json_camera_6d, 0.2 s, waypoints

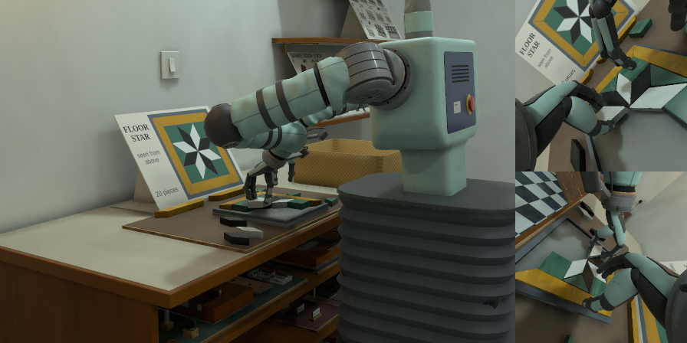R 68 23 1744, 0 98 18, -75 12 -65, 51, tips 13 8 105, 20 71 106, 5 72 106. L 6 73 1654, 0 98 17, 82 10 -56, 26, tips 12 -19 104, 20 -57 106, 5 -58 105. Base. Camera 423, 0 -98 -18
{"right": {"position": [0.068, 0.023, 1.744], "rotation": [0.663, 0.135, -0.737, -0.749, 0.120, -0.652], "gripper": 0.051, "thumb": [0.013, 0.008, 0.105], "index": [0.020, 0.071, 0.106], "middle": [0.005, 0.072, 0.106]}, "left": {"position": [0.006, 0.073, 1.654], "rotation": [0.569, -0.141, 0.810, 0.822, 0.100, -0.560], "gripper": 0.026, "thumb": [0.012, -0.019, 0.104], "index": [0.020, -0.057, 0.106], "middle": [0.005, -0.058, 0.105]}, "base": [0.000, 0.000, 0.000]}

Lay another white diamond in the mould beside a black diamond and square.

{"right": {"position": [0.068, 0.023, 1.744], "rotation": [0.664, 0.134, -0.736, -0.748, 0.121, -0.653], "gripper": 0.051, "thumb": [0.013, 0.008, 0.105], "index": [0.020, 0.070, 0.106], "middle": [0.005, 0.072, 0.106]}, "left": {"position": [0.005, 0.075, 1.658], "rotation": [0.569, -0.142, 0.810, 0.822, 0.101, -0.560], "gripper": 0.011, "thumb": [0.012, -0.030, 0.102], "index": [0.019, -0.052, 0.104], "middle": [0.005, -0.053, 0.104]}, "base": [0.000, 0.000, 0.000]}
